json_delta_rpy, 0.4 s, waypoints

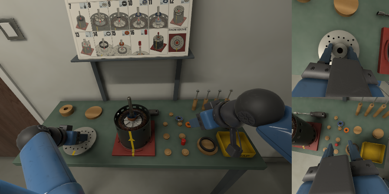R 411 -47 936, 56 13 -82, 23 -97 0, 50. L 469 444 812, 57 -7 -82, -12 -99 0, 51. Base. Camera 106 140 1314, 77 -1 -64, -5 -100 -5

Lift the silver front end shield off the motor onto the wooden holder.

{"right": {"position": {"x": 0.7, "y": 5.7, "z": 1.8}, "rotation": {"roll": 0.0, "pitch": 0.0, "yaw": 1.0}}, "left": {"position": {"x": -0.1, "y": -0.6, "z": 4.7}, "rotation": {"roll": 0.0, "pitch": 0.1, "yaw": 0.0}, "grip": 0.70}, "base": {"forward": 0.2, "left": 0.2, "turn_left": 0.0}}
